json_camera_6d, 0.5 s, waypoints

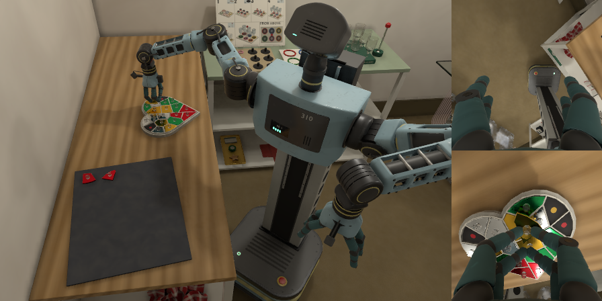R -319 -233 1544, 3 74 67, 23 -66 71, 9, tips 19 -12 130, 19 13 130, -19 6 128, -19 -5 128. L 247 217 808, -4 71 70, -82 -42 38, 112, tips 19 66 131, 19 -66 131, -19 -66 131, -19 66 131. Base. Camera 995, 4 -72 -70
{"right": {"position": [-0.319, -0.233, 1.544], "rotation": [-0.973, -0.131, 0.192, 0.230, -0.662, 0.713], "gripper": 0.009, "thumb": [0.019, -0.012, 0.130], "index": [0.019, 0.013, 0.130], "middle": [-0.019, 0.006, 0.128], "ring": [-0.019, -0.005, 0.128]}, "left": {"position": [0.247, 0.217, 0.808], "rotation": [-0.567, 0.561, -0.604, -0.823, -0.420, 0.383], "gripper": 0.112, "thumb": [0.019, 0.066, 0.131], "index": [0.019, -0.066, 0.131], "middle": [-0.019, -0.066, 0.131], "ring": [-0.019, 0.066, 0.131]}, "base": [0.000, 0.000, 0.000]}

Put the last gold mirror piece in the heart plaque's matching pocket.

{"right": {"position": [-0.327, -0.260, 1.601], "rotation": [-0.986, -0.093, 0.136, 0.163, -0.683, 0.712], "gripper": 0.000, "thumb": [0.019, -0.001, 0.125], "index": [0.019, -0.005, 0.122], "middle": [-0.019, -0.004, 0.123], "ring": [-0.019, 0.005, 0.122]}, "left": {"position": [0.247, 0.217, 0.808], "rotation": [-0.567, 0.560, -0.604, -0.823, -0.420, 0.383], "gripper": 0.112, "thumb": [0.019, 0.066, 0.131], "index": [0.019, -0.066, 0.131], "middle": [-0.019, -0.066, 0.131], "ring": [-0.019, 0.066, 0.131]}, "base": [0.000, 0.000, 0.000]}
